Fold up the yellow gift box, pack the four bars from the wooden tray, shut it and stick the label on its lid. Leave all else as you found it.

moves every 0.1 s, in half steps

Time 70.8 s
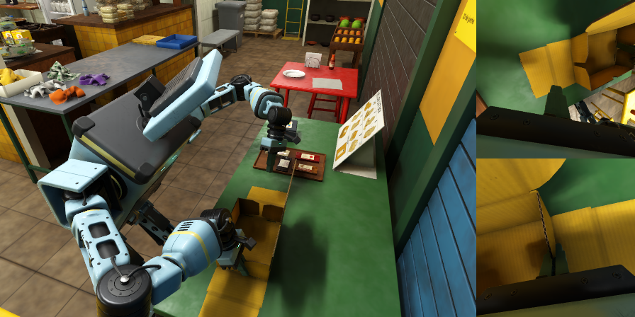C535 R506695381541591491471503404003e445630321 L529668473485590460439460432000e501617561

R498482498514500496500 L528510567485452530500
R500478496516502494500 L528516563485454530500
R500478496518500494500 L526526555485456528500
R498480496518500496500 L515542528489472518500
R498482496514500496500 L500550496492490508500
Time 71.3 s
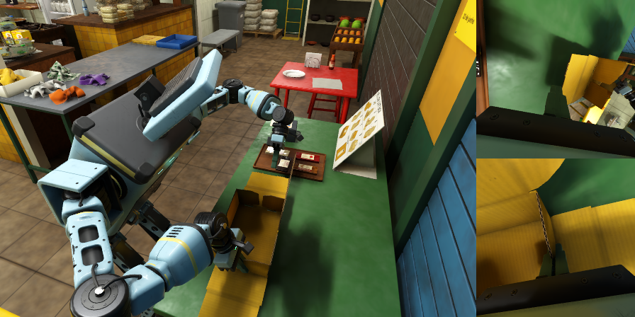C535 R505689380545589504471519406003e436630316 L534675486483580442477440424000e491626573

R500490498508500498500 L489528462496498502500
Re496502498 L482496444e523486479
R500502500e500494500 L485466452
R500504500498500500500 L491450472
R500506504494500500500 L493456480500500500500
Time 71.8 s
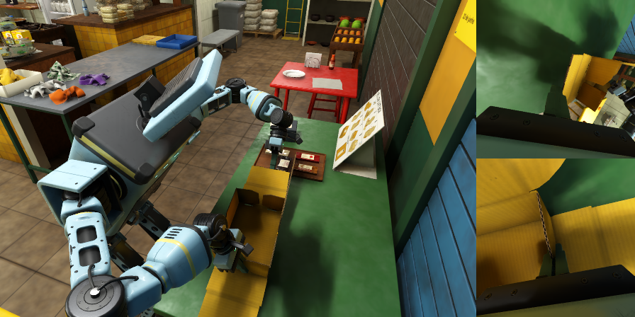C535 R505689380545589504471519406003e435629315 L531670476483579441477439424000e494624570

R502512504490500502500 L493472478
R502516504488500504500 L491486470
R502516502488500504500 L489498464
R500516502488500502500 L487508460
R500514502488500502500 L487516456e519490477
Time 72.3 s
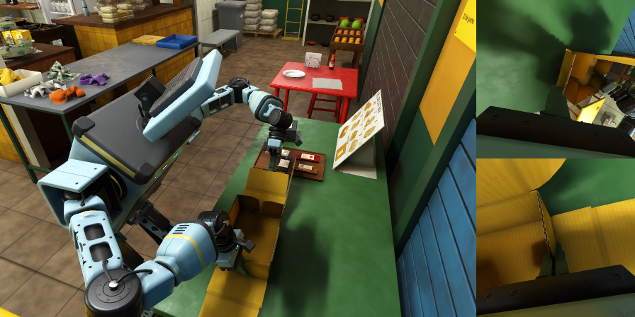C535 R505693381543590494471508405003e441629319 L528668466483579441477439424000e498622565

R500512504490500502500 L487522456
R500510504492500502500 L487524460
R500508502494500502500 L489524468
R502506502496500502500 L493518476
R500508500 L496512486
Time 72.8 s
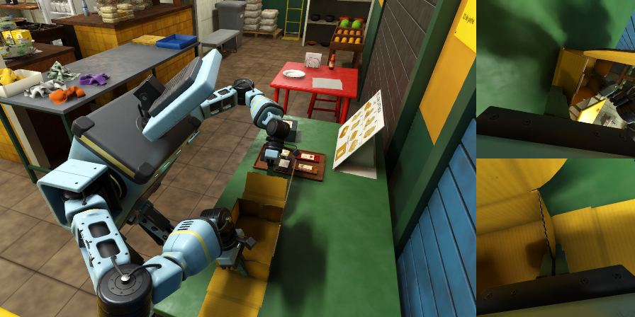C535 R506695381541591489471501404003e445629321 L526674458483579441477439424000e503621559

hold
hold
hold
L495520480484500504540
L489536460470500509540
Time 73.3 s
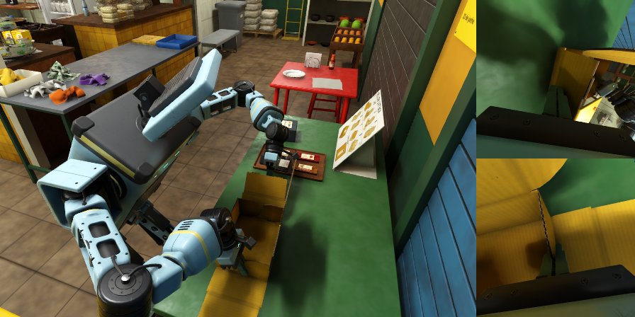C535 R506695381541591489471501404003e445629321 L525676456482576438478435427001e504623559

L485532448474500509540
L482516442484500504539e521514471
L482502438498500500500e527488459
L482492442512500498500e532466441
Re504502504 L485492450526500493500e532442429
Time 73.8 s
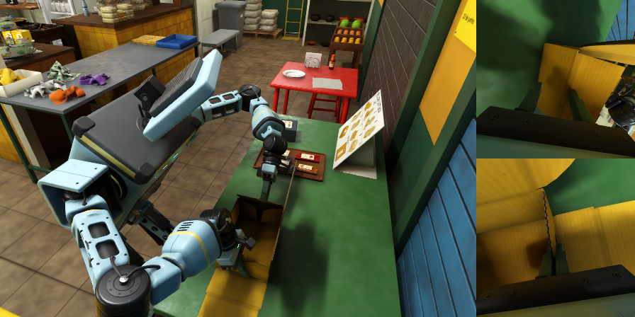C535 R506695381541591490472502404005e444630321 L521679440480571433480430432052e510624551

L485502460538500489500
L489508472546500485500
R502508502498500500500 L496514486548500485500
L500516494548500485500e507436408
R500506502 L502518498547500481500
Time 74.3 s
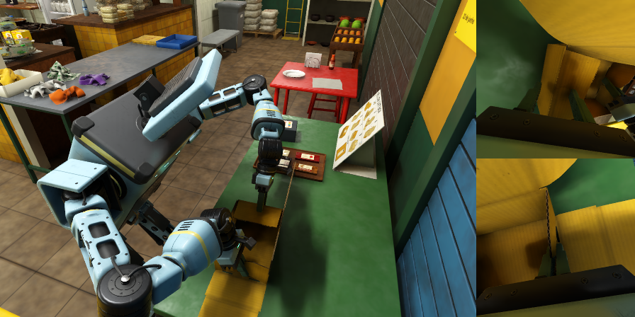C535 R505695381541591488471501404005e445630321 L519681435491594467473466410054e515607528

L500522498545498475500e499458408
L502526500539496469500e500478414
L504536502529496463500e502496432
L508540502517496458500e500500444
Re506496504 L512542500503498458500e507520464
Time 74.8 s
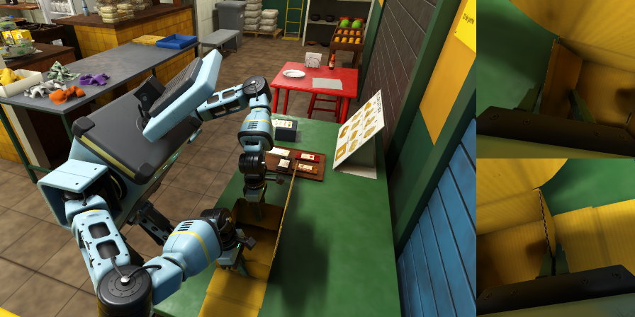C535 R505695381540591489471501404003e445630321 L520688434524597492471499404054e515601508

L514540500495500464500e509528482
L510526502495500480500
L504510500498500492500
hold
L502500500
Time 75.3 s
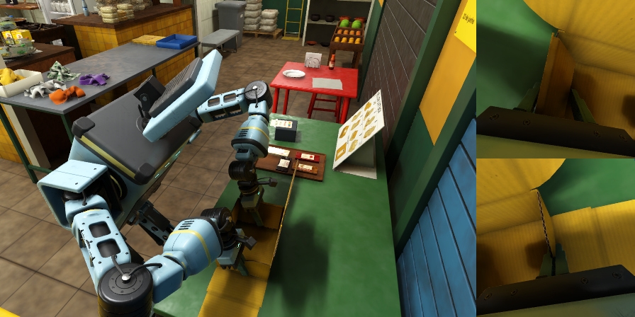C535 R506695381540591489471501404003e445629322 L521693434536592489471500404055e517605505

L502500502500500500460
L504500508500500500460
L506500516502500500460
L504500516502500500490
L506502518504500500490
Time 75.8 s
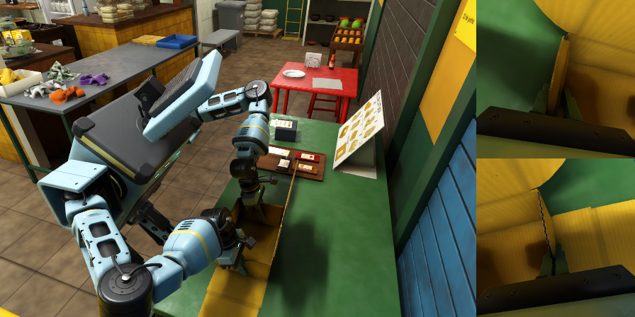C535 R506695382540591489471501404003e445629322 L522693437536593489471500404025e517605508

L506502516506500500490
L506502514508498498490
R500508496 L504502510510498498490
L504502506510498498491
L502504504508498498492
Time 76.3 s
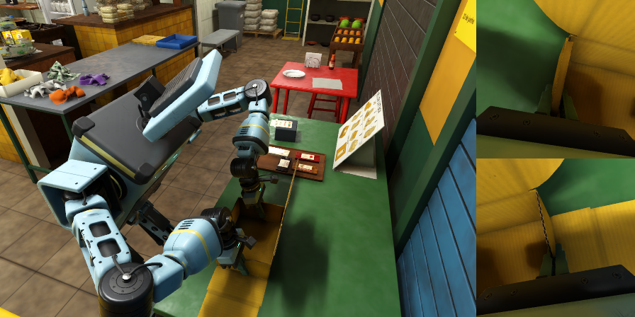C535 R506695382541591489471501404003e446629322 L523693439537593492471503404015e517604509

L502504504506500498493
L500504500506500500494
L500504500506498500495
L500504500504498500495
L500504500506498500495
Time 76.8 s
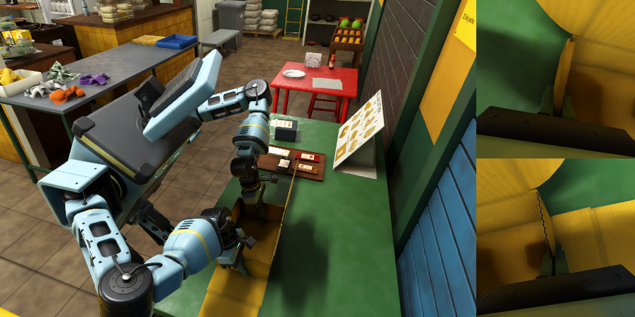C535 R506695382541591489471501404003e446629322 L523693439537593491471503404009e517604509

hold
hold
L502510500506498498507
L502516500
L502522500
L500524500506498500507
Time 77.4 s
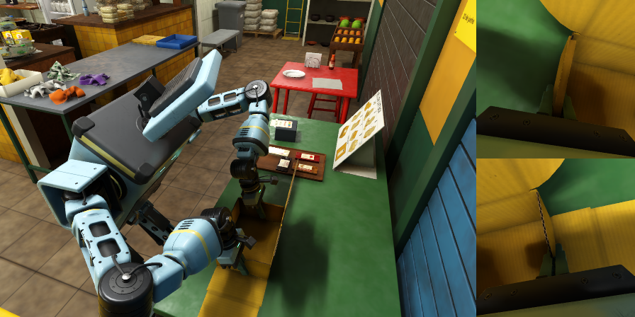C535 R506695382541591489471501404003e446629322 L523695439537593492471504404011e517605509

L500522500
L502518500
hold
hold
R500508496498502500540 L502508500504500498490
R500508496498502500540 L502502498e498492488
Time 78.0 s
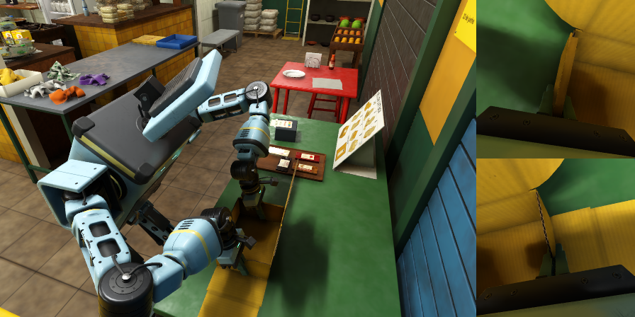C535 R506695382541591489471501404003e446629322 L523695439537593493471504404011e517606508

R500508496498500500540 L502500498
R500500498498500500540
R490472502500500506540
R480436509502498510530
R474414509504496514500e490446498
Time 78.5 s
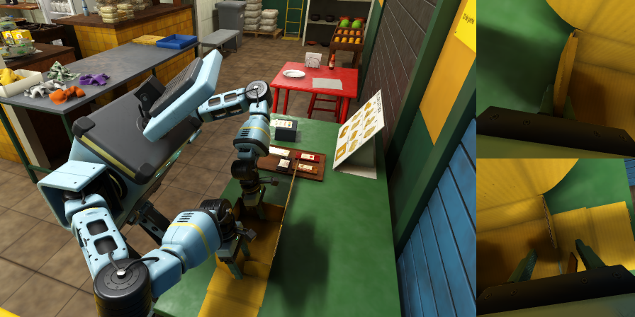C535 R502686383535593489472500404076e445625322 L523695439536593492471503404009e517605508

R474414507502490516500
R480436501498472516500
R486468494495454518500
R490486488492446516500
R492492486492444514500
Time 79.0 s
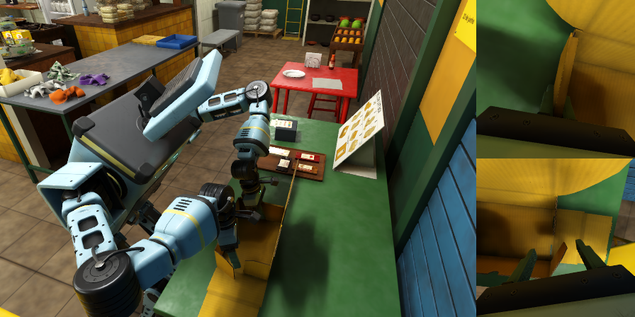C535 R498674382524597496508494401076e441617320 L523695439536593492471503404009e517605508

R490494488492444514500
R492494488490444514500
R492494486490444514500e496490500
R492496484492444514500
R492498484494444514500
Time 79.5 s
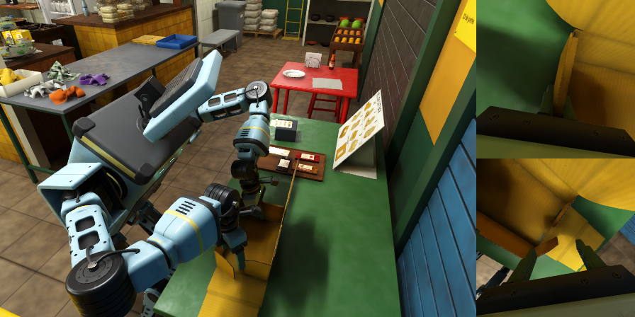C535 R495672378513599498559491420076e439617319 L523695439536593492471503404009e517605509

R494502484494442514500 L502502502
R496510484496442512500
R496516484498442512500
R496524484500444512500e500512498
R500534484500448512500e502516498
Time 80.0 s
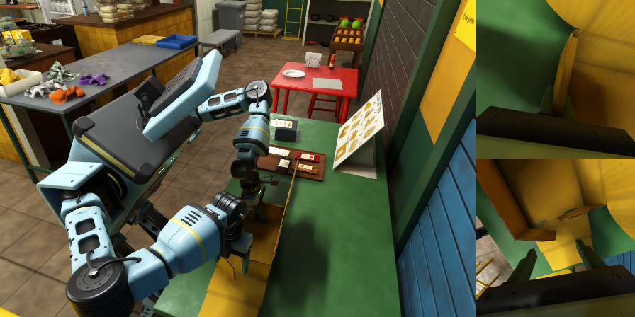C535 R494676374502600500593498462076e438620318 L523695439536593492471503404009e517605508

R504558490500468508500e506524500
R510578500500488504500
R528562517500496500500
R545536535
R542514555
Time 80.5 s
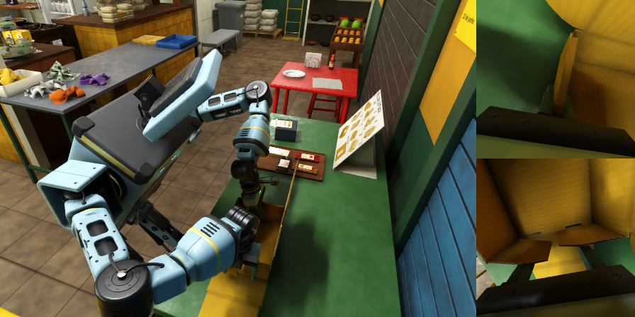C535 R501690378500600500596501472076e446627322 L523695439536593492471503404009e517605509

R530504571e555498542
R524502571e553494547
R520502563
R513502538
hold
